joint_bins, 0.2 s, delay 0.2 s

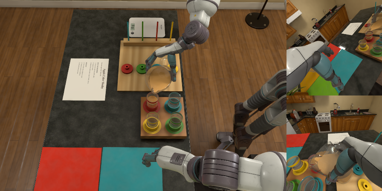R joints 117 20 -118 111 49 -52 136, 664 153 153, 9 51 -85, 97 -22 -3, 104, tips 21 -10 153, 29 115 155, 5 113 155. L joints -5 100 19 89 111 -62 -18, 598 639 296, -1 -1 -100, -95 32 0, 119, tips 21 14 152, 30 -130 154, 6 -130 154. Torso joints 566. Base. Camera 660 901 1125, 6 -54 -84, -99 -12 1

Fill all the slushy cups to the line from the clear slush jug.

131 129 127 136 125 123 134 191 128 128 128 128 128 128 128 128 128 128 128 128 128 128 128 128 255 128 128 128 128 128 128 128 128 128 128 128 128 128
